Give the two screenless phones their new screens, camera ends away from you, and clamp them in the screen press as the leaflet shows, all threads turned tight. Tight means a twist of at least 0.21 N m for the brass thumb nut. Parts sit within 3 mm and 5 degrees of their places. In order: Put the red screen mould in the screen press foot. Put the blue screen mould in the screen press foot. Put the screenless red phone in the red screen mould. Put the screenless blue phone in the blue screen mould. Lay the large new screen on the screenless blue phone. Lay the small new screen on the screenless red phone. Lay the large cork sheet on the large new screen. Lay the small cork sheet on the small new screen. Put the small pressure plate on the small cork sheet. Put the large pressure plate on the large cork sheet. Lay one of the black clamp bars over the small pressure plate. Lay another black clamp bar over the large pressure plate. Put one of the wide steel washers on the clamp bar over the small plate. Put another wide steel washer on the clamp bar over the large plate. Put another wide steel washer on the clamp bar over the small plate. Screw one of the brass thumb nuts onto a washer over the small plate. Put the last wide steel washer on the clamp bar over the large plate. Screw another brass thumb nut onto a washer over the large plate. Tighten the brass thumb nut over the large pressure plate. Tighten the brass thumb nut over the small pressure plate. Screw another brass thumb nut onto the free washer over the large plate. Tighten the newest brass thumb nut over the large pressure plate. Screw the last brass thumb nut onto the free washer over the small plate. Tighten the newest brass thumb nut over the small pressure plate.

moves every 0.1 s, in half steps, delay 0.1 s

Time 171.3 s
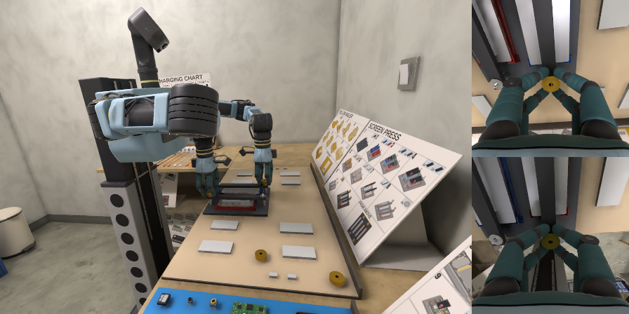C517 R465588428500600500468500405003t519492632i519511631m481512631r481489631e475512355 L516588442500600500537500593005t519512631i519491632m481490632r481510632e503528517

R497500500500642500500t500510494i500483492m500481492r500517492 L497500500500642500500t500489496i500514492m500515493r500485492
R497500500500644500500m500484493 L497500500500646500500t500489496i500517492m500516493r500484492
R499498501500644500500i500486493m500486494 L499498499500646500500
R499498501499644499500m500486493 L500498500499646499500
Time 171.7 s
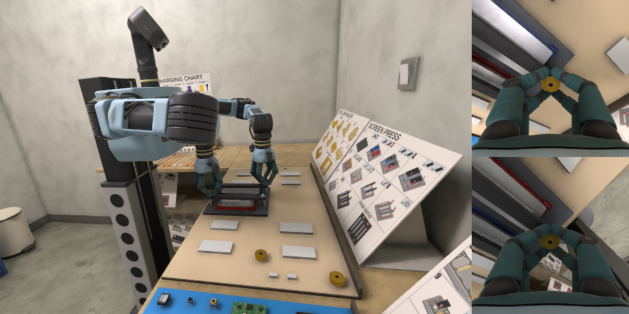C517 R465588427500600500409500459000t520494630i519507630m481508630r481492630e474515354 L516588442500600500593500536000t519508630i519492631m481494630r481508631e504526517

R500498500499644499500 L500498500499644499500
R500498500500644500500e494520494 L500498500499644499500
R500498500500644500500 L500498500500644500500
R500498500500644500500 L500498500500646500500e504484493
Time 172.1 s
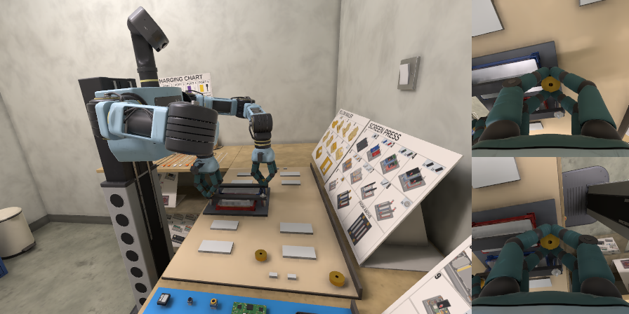C517 R465588428500600500409500543000t520495629i519507630m481507630r481493630e473519353 L516588442499600500588500452000t520507630i519491631m481495630r481507630e504524517

R500498500500644500500 L500498500500646500500
R499498499500646500500 L499498499499646499500
R499498499500646500500 L499498499499642499500
R499500499500644500500 L500498497499622499500
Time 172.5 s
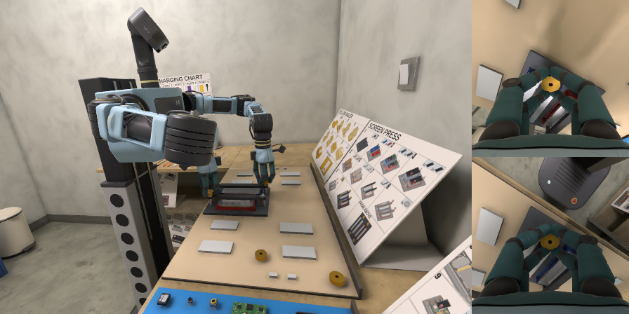C517 R465588428500600500473500596000t520495629i519507630m481507630r481493630e472524352 L516588442499600500521500402000t520506630i519491631m481495630r481507630e504522517

R499500499500640500500e492524494 L500498497500598500500
R499498499500622500500 L500498497500580500500
R499498499500600500500 L500498497500574500500
R497498500500584500500 L499498499500572500500
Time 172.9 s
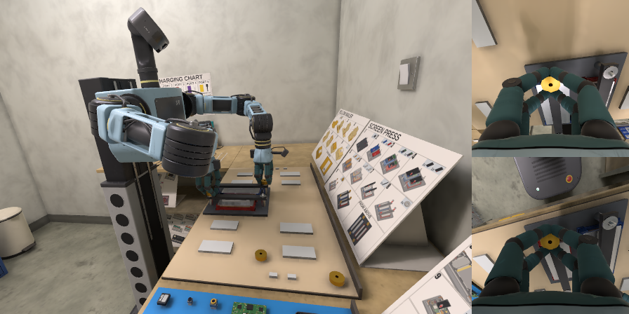C517 R465588428500600500550500587000t520495629i519507630m481507630r481493630e471528352 L516588443499600501462500407000t520506629i519491631m481495630r481507630e505521517

R497498500500576500500t499506498i500489495m500488495r500512495 L497498497500572500500
R497498500500574500500t499504498i500491496m500490496r500509496 L497498497500572500500
R497498500501574499500 L497496497499572499500
R497498500501576499500t499505498r500510495 L497496497499572499500
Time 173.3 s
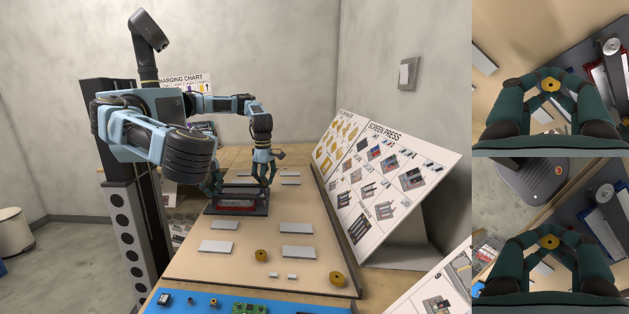C517 R465588428500600500586500551000t520494630i519506630m481508630r481493630e470532352 L516588443500600501424500435000t520505629i519492631m481497629r481506630e505520516

R497498500500576500500e494512497 L497496497500572500500
R497498500500576500500 L499496496500572500500t498494497i500517492m500511494r500486493
R497498500500574500500t499507497i500490495m500488494r500511494 L497496497500572500500
R497498500501574499500t499505498m500489495r500510496 L497496497500572500500
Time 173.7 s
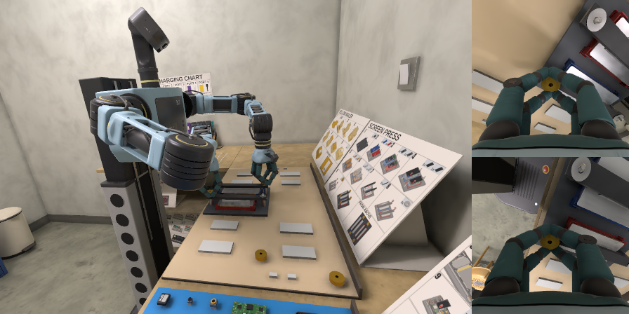C517 R465588428500600500599500514000t520495630i519505629m481508630r481494630e469534352 L516588443500600501405500468000t520503629i519493631m481499629r481506630e505520516

R497498500501574499500t499506497i500490495m500487494r500511495 L497496497500572500500
R497498500500576500500t499507497i500489495m500486494r500513494 L497496497500572500500
R497498500500574500500t499508496i500489494m500485493r500513493 L497496497500570500500
R497498500500560500500e497508500 L497496497500558500500
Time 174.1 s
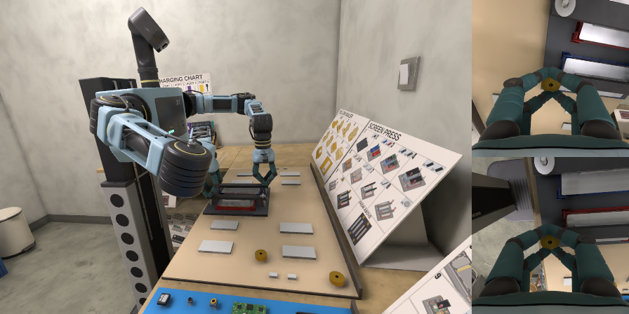C517 R465588427500600500595500470000t520495630i519503629m481506630r481496629e467537351 L516588442500600501400500509000t520503628i519493631m481499628r481507630e505519516

R497498500500544500500 L497496497500542500500
R497496500500532500500r500511494 L496496499500530500500
R497500500500498500500 L497498500500498500500
hold
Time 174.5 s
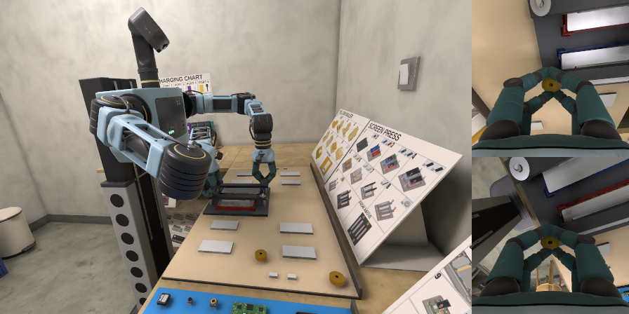C517 R465588427500600500585500447000t520495629i519502628m481506630r481497629e467539352 L517588442500600501406500533000t520502628i519493631m481500628r481509631e505519516

hold
hold
hold
R497498500500522500500
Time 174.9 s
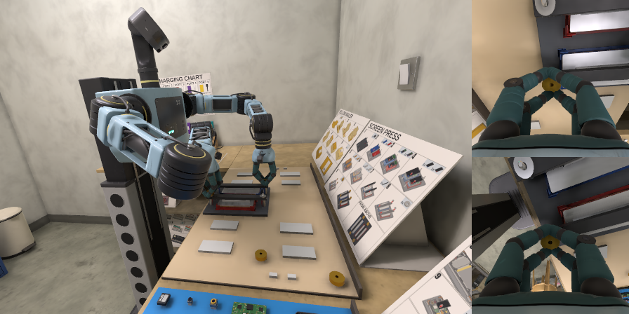C517 R465588427500600500588500453000t520496629i519503629m481506630r481497629e467539352 L517588442500600501404500527000t520501628i519494631m481500628r481508631e505519516

R497498500500544500500
R497498500500560500500
R497498500499564499500
R497500500500488500500 L497498500
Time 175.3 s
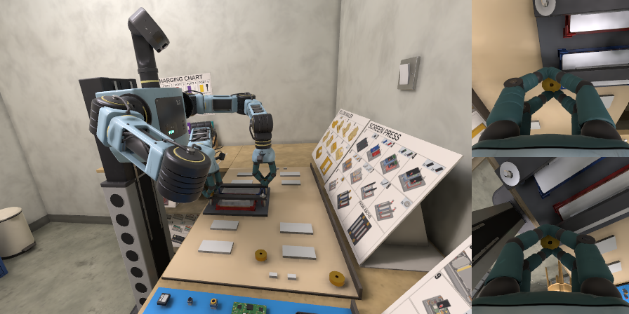C517 R465588427500600500574500433000t520495629i519502628m481506630r481498628e466540352 L517588442500600501404500527000t520501628i519494631m481500628r481508631e505519516

hold
hold
hold
hold
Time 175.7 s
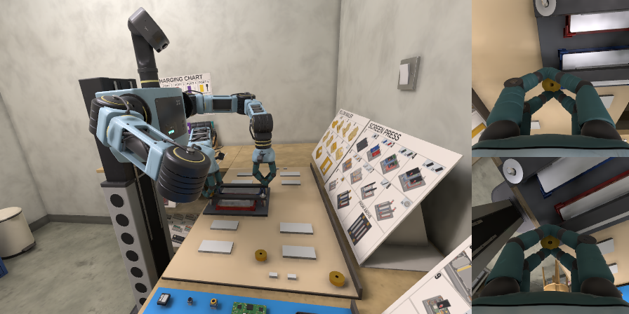C517 R465588427500600500581500441000t520497629i519504629m481504630r481496629e466540352 L517588442500600501404500527000t520500627i519493631m481500628r481508631e505519516

R497498500500514500500t499503499i500493497m500493496r500507497 L497500500500514500500
R497498500500528500500 L497500500500528500500
R497500500500538500500 L497500500500540500500i500517491r500482491
R497500500500540500500t498505498i500492496m500490495r500508496 L497500500500542500500
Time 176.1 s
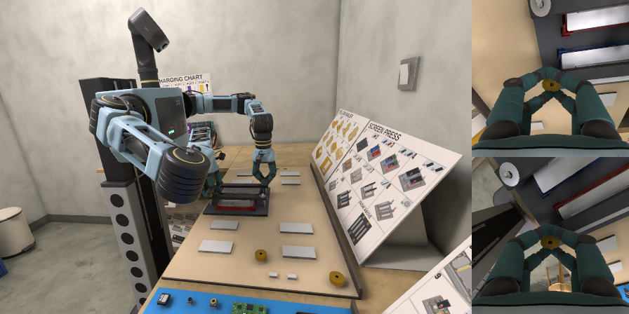C517 R465588427499600500573500432000t520496629i519503628m481506630r481497629e466541352 L517588442500600501408500538000t521499626i519491632m481501628r481509631e505519516

R497500500500536500500t498506497i500491496m500487494r500509495 L497500500500536500500m500508496
R497500500500528500500t499508496i500490495m500485493r500510495 L496500501500530500500
R497498500499518499500
Ri500492496
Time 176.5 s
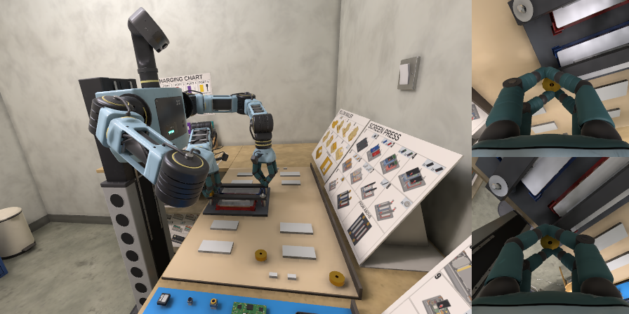C517 R465588427499600500561501421000t520493630i519501628m481507630r481499628e465543352 L517588442500600501415500553000t521498626i519490632m481501627r481511632e505519516

R497500500500500500500 L497498500500500500500
hold
hold
hold
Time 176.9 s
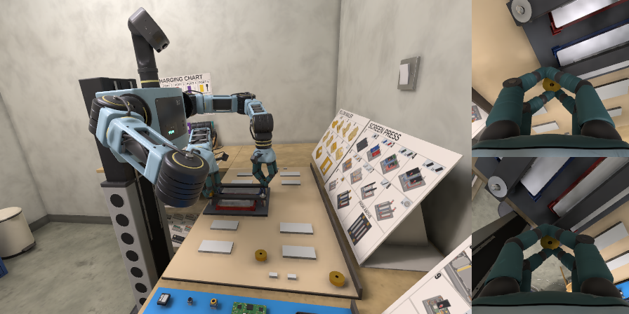C517 R465588427499600500561500421000t520493630i519501628m481506630r481499628e465543352 L517588442500600501416499553000t521499626i519490632m481501627r481511632e505519516

hold
L496500501500512500500
L496500501500524500500
L496498501500532500500
L496498501499532499500t497500501
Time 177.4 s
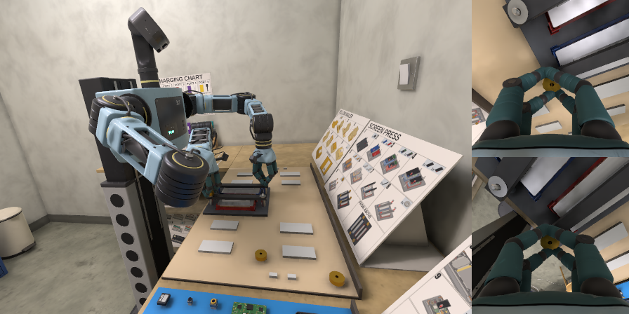C517 R465588427499600500561501421000t520493630i519501628m481506630r481499628e465543352 L517588442500600501420499560000t521498626i519490632m481502627r481511632e505519516

L496498501499524499500
L496500504500516500500
L496500504500510500500i500520490m500508496r500481491
L496500504500508500500
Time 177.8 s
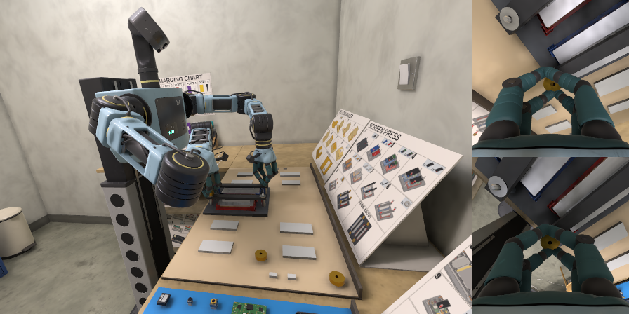C517 R465588427499600500561500421000t520493630i519501628m481506630r481499628e465543352 L517588442501600501429500570000t521497626i519489632m481501627r481510632e505519516

L496500504500508500500
L496500504500508500500t497500501i500521490
hold
Li500522490m500508496r500479490
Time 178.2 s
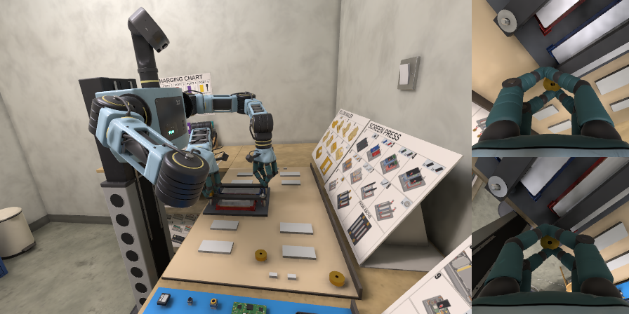C517 R465588427499600500561501421000t520493630i519501628m481506630r481499628e465543352 L517588442501600501431500572000t521497626i519489632m481502627r481511633e505519516

hold
Lt497500500r500478489
Li500523489
L499498501500500500500
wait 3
L499498501500500500500
hold
Rt499509496m500486493r500508495 Li500522489m500507496
Rt499508496i500493496m500487493r500507495 Lt497500500r500479490
Ri500494496m500488493r500506495 L497498500500500500500t497501500i500521490
Rt499507496i500495495 Lt497501499m500506495r500480490
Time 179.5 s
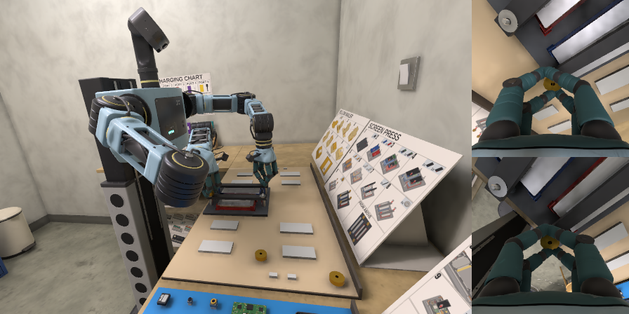C517 R465588427500600500561500421000t520493630i519501628m481506630r481499628e465543352 L517588442500600501430500572000t521497626i519489633m481502627r481511633e505519516

Rm500489493r500505495 Lt497502499i500520490
Rt499506496i500496496m500490494 Li500519490m500505495r500481490
Rt499505497i500497497m500491494r500504496 Lt498502500m500504496
R497496500500500500500t499503497i500499497m500493495r500501497 L497498503t499503500i500515492m500502497r500484491
R497496500500498500500t499496500i500508501m500502499r500493500 L496500504500500500500t499510502i500505496m500491501r500495496
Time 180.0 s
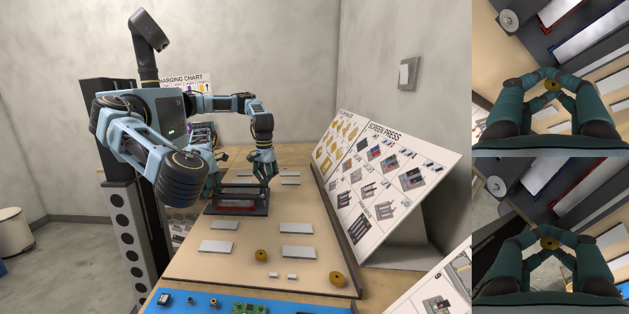C517 R465589427499600500562500421000t520493629i519501626m481507629r481499626e465543352 L517588442500600501430499571000t521499625i519491632m481503625r481510632e505519516

R497496500500492500500t499486503i500519504m500513503r500481504 L494500506500494500500t499519505i500492500m500479504r500508500
R497494500500482500500t499482504i500524505m500518504r500477505 L493500504501482499500t499523505i500487501m500474505r500514501
R497494500500472500500t500485503i500525506m500517504r500476506 L494500503501472499500t498526507m500471507r500515502
R497498503500464500500t500494501i500517504m500509502 L496502504500464500500t498521506i500493501r500510501
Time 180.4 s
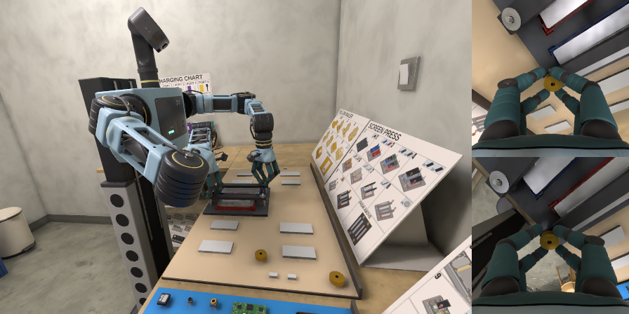C517 R465588427499600500567501426021t519479632i519516629m481519631r481484629e465542352 L517588442500600501425499566015t521513628i519483632m481487628r481517632e505519516

R500500503500460500500t500501500i500504501m500501500r500496501 L500500503500460500500t498505502i500498500m500495501r500503500
R500500500500460500500t500503499i500497500m500498499r500503500 L501498501500460500500t499497500i500501499m500502500r500498499
R500498500500466500500t500504499i500494499m500497499r500505499 L500498500500466500500t500494499m500505500r500497499
Ri500495500m500497500r500505500 Li500502499r500497499
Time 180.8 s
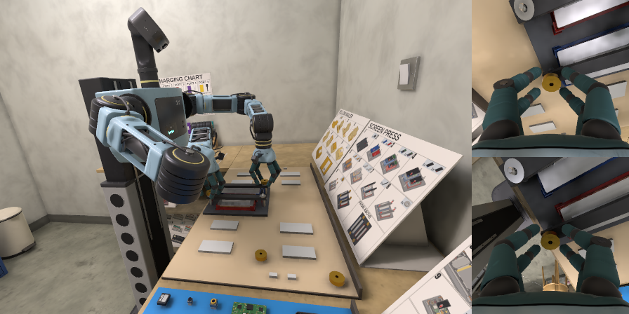C517 R465588427499600500584501446029t519478632i519523631m481522631r481477631e466541352 L517588442500600501411499545026t519522631i519480632m481477630r481522632e505519516

Rt500503500m500497500 L497498500t500497500m500503501r500497500
Ri500498500
Ri500498500m500498500r500502500 Li500501500m500502500r500498500
Rt500501500 Li500501500
R497496500t500499500i500501500m500500499r500500499 L497496500t500501500i500499500m500500499r500501500
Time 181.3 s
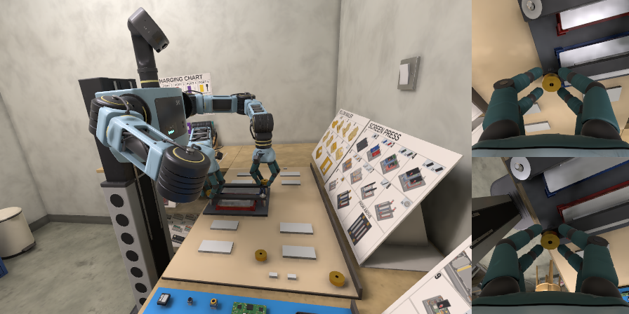C517 R465588427499600500586501449022t519481631i519519631m481519631r481481631e466540352 L517588442499600501409499542022t519519631i519481631m481481631r481519632e505519516

R497490500t500499500i500501500r500499500 L497488500i500499500m500499500r500501500
R497482500 L499480501t500500501i500499500m500500501r500500499
R499474501t500501499i500499500r500501500 L499472501i500501500m500500501
R501470496499498499500r500501500 L500472506t500499500i500501500r500499500
